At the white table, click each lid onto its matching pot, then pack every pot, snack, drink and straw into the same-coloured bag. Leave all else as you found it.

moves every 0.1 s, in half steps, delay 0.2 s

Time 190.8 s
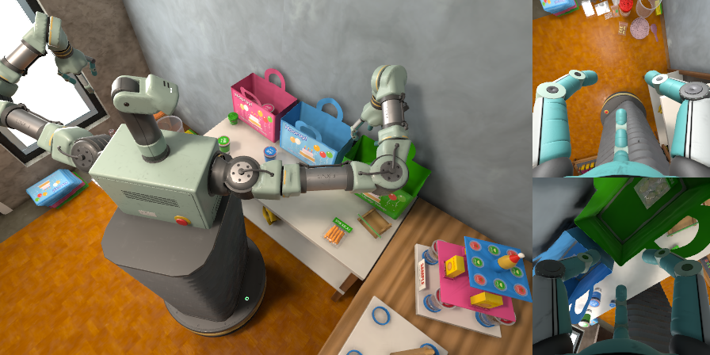C555 R589686426505600504468506406064t500460646i535520647m465520646e579652357 L337666475487595528545481587071t500544646i538478647m462478646e299641415

R345496567499422493500
R345496567499422493500
R345496567499422493500
R345498567499422493500
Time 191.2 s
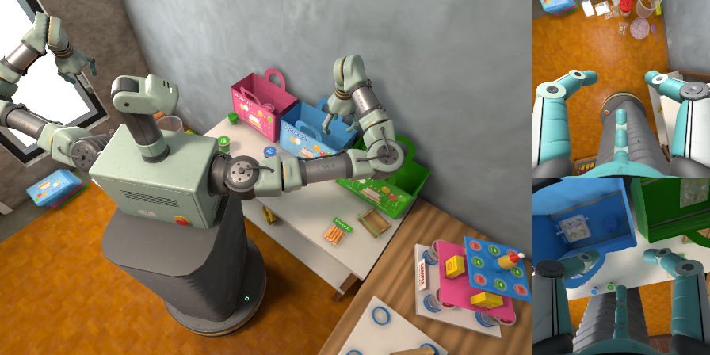C555 R564686438507600506512505401065t500460646i535520647m465520646e579650368 L337666475487595528545481587071t500544646i538478647m462478646e299641415

R344502565498422491500
R346508564498422491500
R347518562498422491500
R350532560498424491500
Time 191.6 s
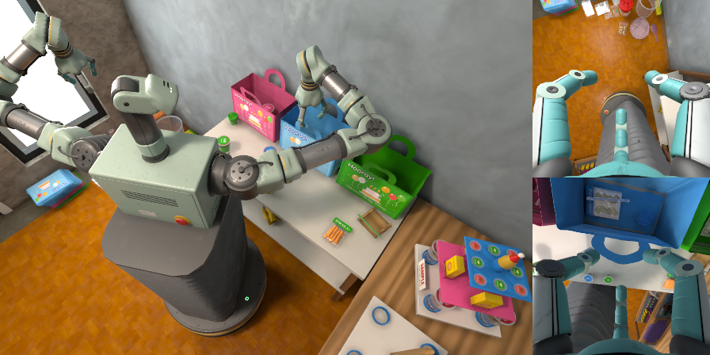C555 R538686450509599509555502416065t500460646i535520647m465520646e575646387 L337666475487595528545481587071t500544646i538478647m462478646e299641415

R353548560496426490500
R356560557496426490500
R360568556496428490500
R363574554496428490500
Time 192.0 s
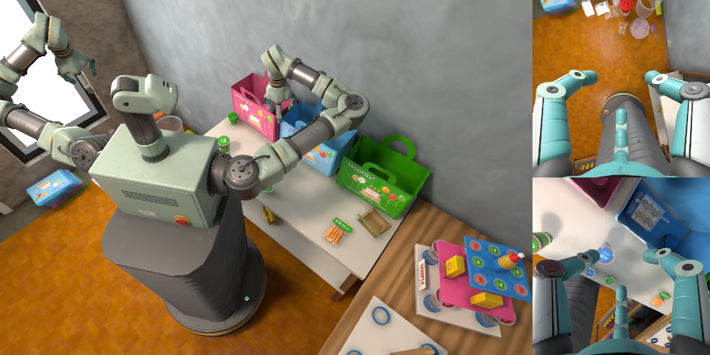C555 R514692461511599510585496447065t500459646i535520647m465520646e564644409 L336666475487595528545481587071t500544646i538478647m462478646e299641415

R366576557496428490500
R371578563496428490500
R378580573496430490500
R390582586496432490500
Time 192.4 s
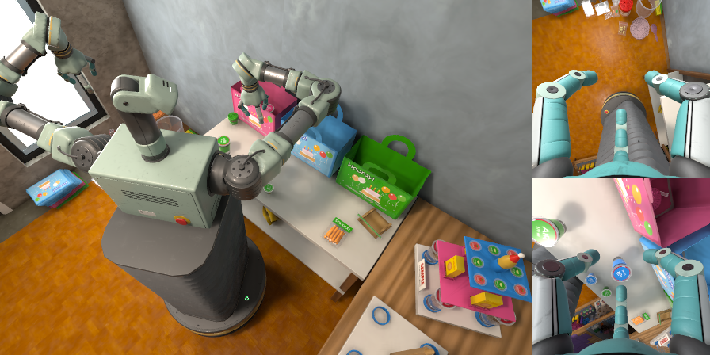C555 R491704471512598512598489486065t500459646i535520647m465520646e548647428 L336666475487595528545481587071t500544646i538478647m462478646e299641415

R400582598496432490500
R412580609496434490500
R422576614498438489500
R435568611498444489500
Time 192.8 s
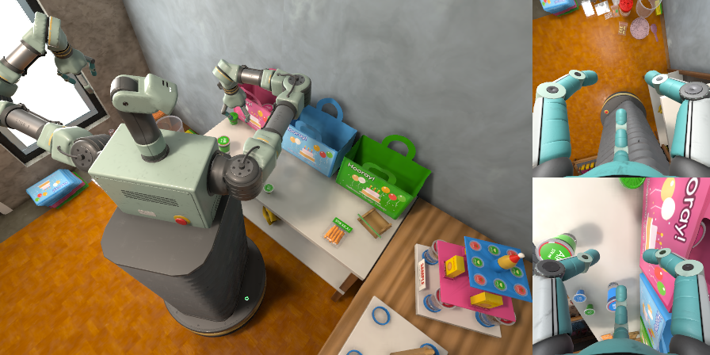C555 R473718486513598514595484526065t500459646i535520647m465520646e528653442 L336666475487595528545481587071t500544646i538478647m462478646e299641415

R448560602498452491500
R465546587499464493500
R479534567499474496500
R492518542502484499500
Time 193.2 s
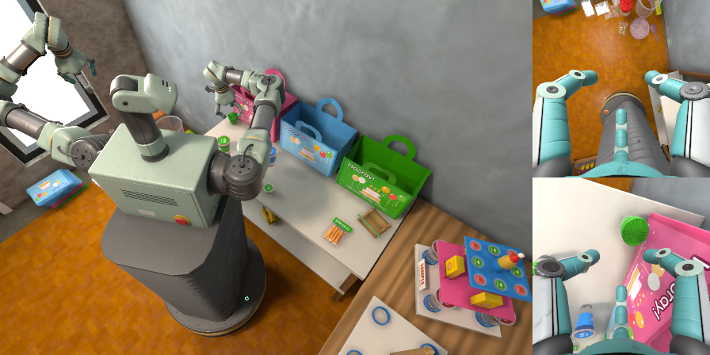C555 R461730505515598515581479554065t500459646i535520647m465520646e507659449 L336666475487595528545481587071t500544646i538478647m462478646e299641415

hold
hold
hold
hold
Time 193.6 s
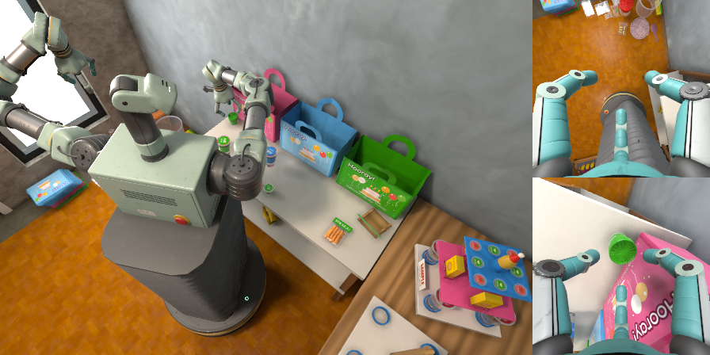C555 R459734512514598516576478562065t500459646i535520647m465520646e498662450 L336666475487595528545481587071t500544646i538478647m462478646e299641415

hold
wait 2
R505498496
hold
hold
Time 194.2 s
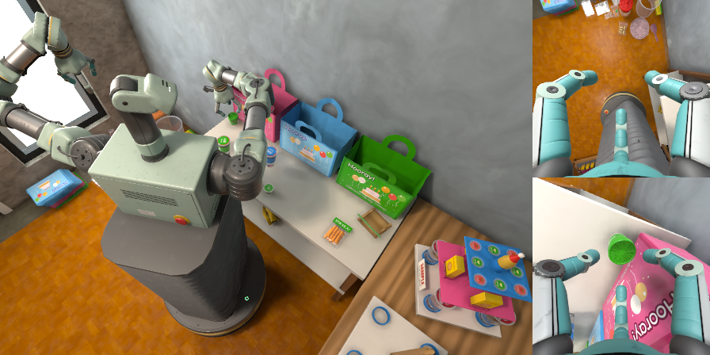C555 R460734512514598517576478562065t500459646i535520647m465520646e498662450 L336666475487595528545481587071t500544646i538478647m462478646e299641415

hold
hold
R503520503
R504542507
R506558510
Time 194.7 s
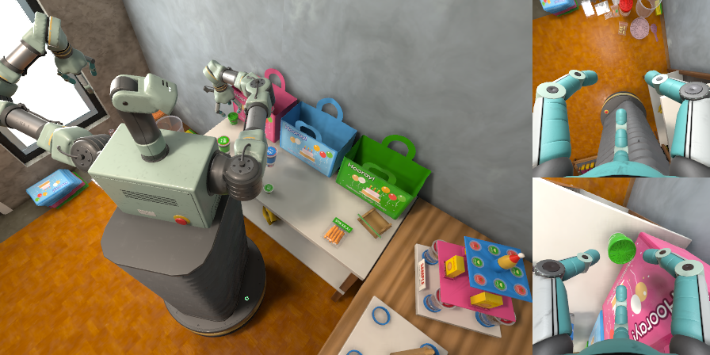C555 R460734512514598517576478562065t500459646i535520647m465520646e498662450 L336666475487595528545481587071t500544646i538478647m462478646e299641415

R509558511
R508548506
R508536503t500504500i496498500m503498500
R506520500t500511500i491495500m509495500
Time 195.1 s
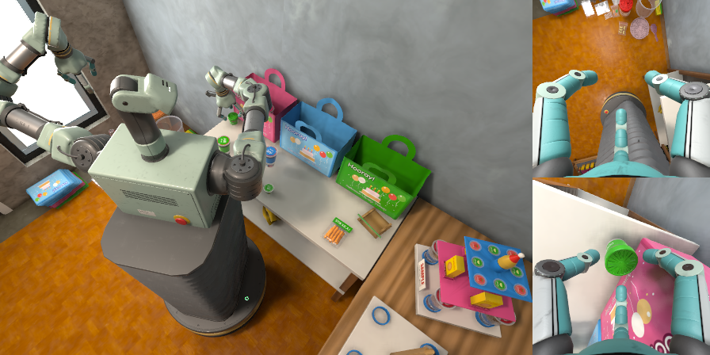C555 R461743514514598517576478562065t500459646i535520647m465520646e496668450 L336666475487595528545481587071t500544646i538478647m462478646e299641415

R504510499t500503499i495497499m504498499
Rt500501500i498499500m501499500
Rt500503500i496498500m503498500
Rt500504501m503498501
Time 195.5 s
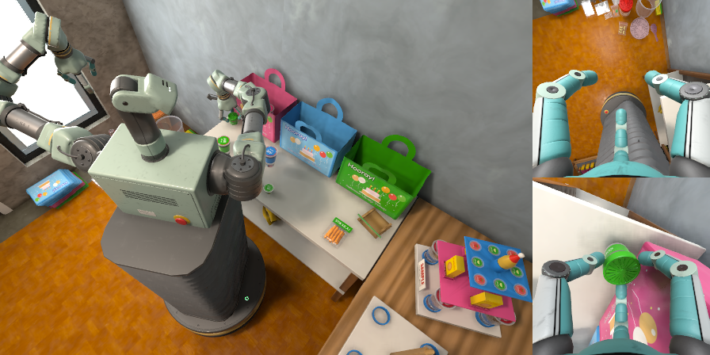C555 R461747515514598517576478562052t500466646i529517646m470517646e494671450 L336666475487595528545481587071t500544646i538478647m462478646e299641415

Rt500504500i497498500
Rt500501499m502499499
Rt500504499i493496498m506496498
R501480492500502500500t500506498i491495497m508495497e498498501
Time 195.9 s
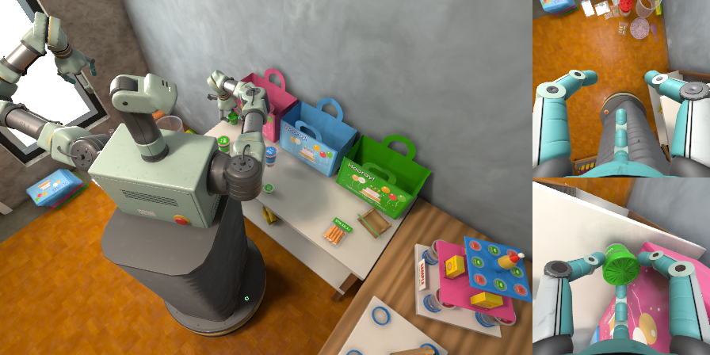C555 R461747515514598517576478562049t500468647i528516647m471517647e494672450 L336666475487595528545481587071t500544646i538478647m462478646e299641415

R497448479500504500500e520474501
R504410459500512503500e549450502
R517384434502524506500e577424499
R534372414502538509500e600420489
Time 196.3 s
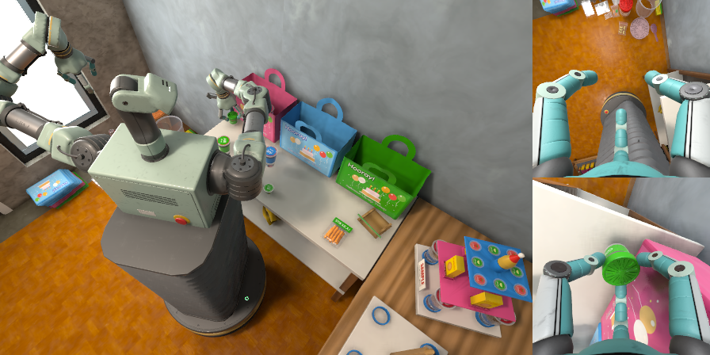C555 R461743513514598517576478561048t500468646i527516646m472516646e495670450 L336666475487595528545481587071t500544646i538478647m462478646e299641415

R549368401502548511500i493496498m508497498
R559376395501556513500
R566380394501560513500
R577384397499564511500
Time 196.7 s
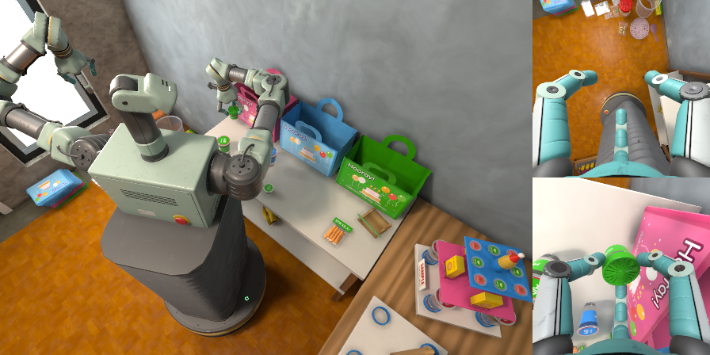C555 R466723500513598516588481543048t500468646i527516646m472516646e511658448 L336666475487595528545481587071t500544646i538478647m462478646e299641415

R591390404498566513500
R608396413498570513500
R623404424498574513500
R635412435498576513500e609472418
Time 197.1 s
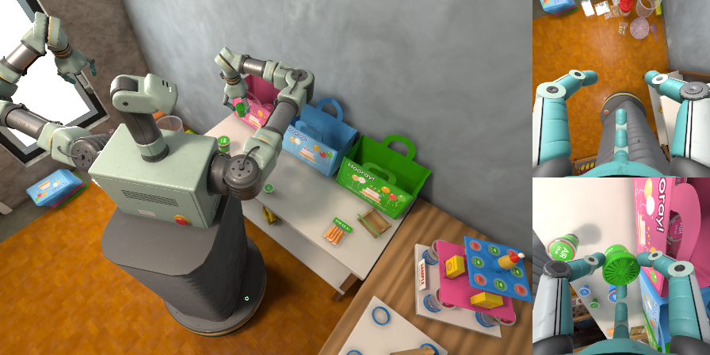C555 R478704484511599512599488509048t500468646i527516646m472516646e530647440 L336666475487595528545481587071t500544646i538478647m462478646e299641415

R641418442498578513500e603478412
R647426446496578511500e595480408
R648428450498578510500e585478406
R651434450497578508500e577482406
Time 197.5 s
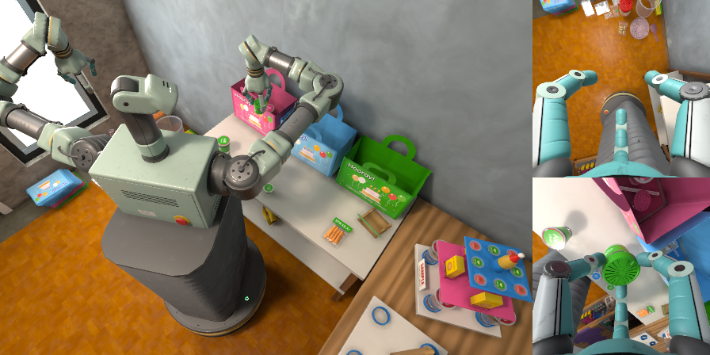C555 R503689472507600507592496462048t500468646i527516646m472516646e552640422 L336666475487595528545481587071t500544646i538478647m462478646e299641415

R652436452497578508500
R655448449495578507500m507495498
R657460445494578505500
R657478439494576505500
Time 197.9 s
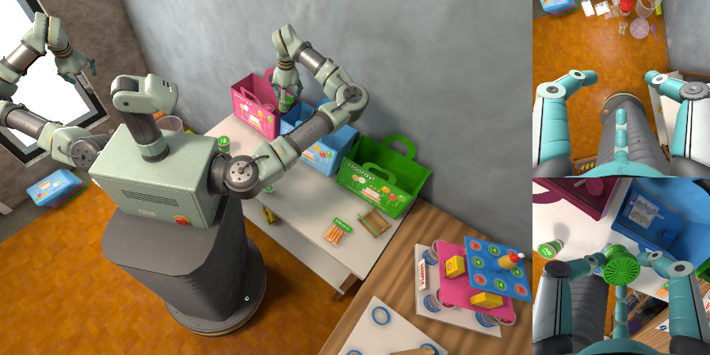C555 R525680465504600503571499429048t500468646i527516646m472516646e562638410 L336666475487595528545481587071t500544646i538478647m462478646e299641415

R656496435493576504500
R655510433494574502500
R653520432493574501500
R653524432493572501500
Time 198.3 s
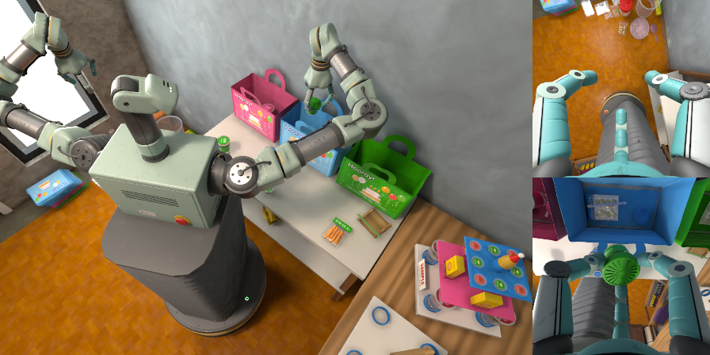C555 R550676455501600498533498406048t500468646i527516646m472516646e571637393 L336666475487595528545481587071t500544646i538478647m462478646e299641415

R652526430492572499500
R652530430492572499500
R649534430490572498500
R636544434490566498500
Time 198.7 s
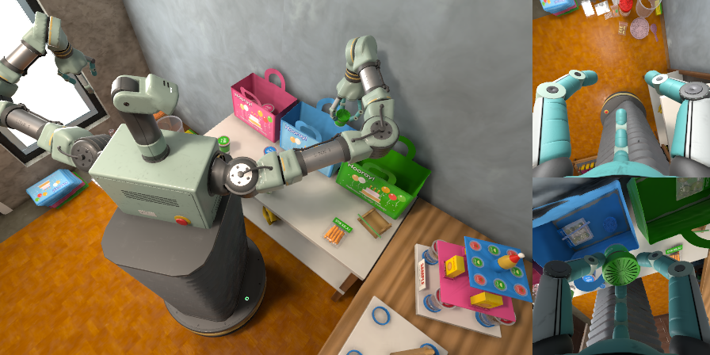C555 R575681443498600494492494400048t500468646i527516646m472516646e576641380 L337666475487595528545481587071t500544646i538478647m462478646e299641415

R616554441493556498500
R585560454495542497500
R552562468497526497500
R524548482
